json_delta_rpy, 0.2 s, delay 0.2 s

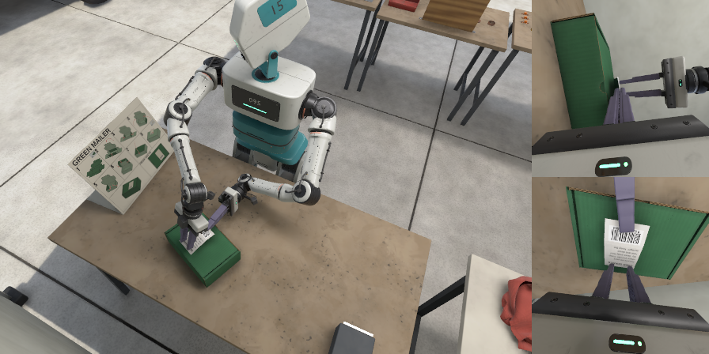R 635 -8 113, 28 -10 -95, 32 95 0, 30. L 542 20 101, 100 -9 0, 0 0 100, 0. Base. Camera 981 451 1220, -55 -25 -80, -47 88 4

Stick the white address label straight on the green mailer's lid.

{"right": {"position": {"x": -0.4, "y": -0.3, "z": -3.3}}, "left": {"position": {"x": 0.2, "y": -0.1, "z": 1.4}, "grip": 0.11}}
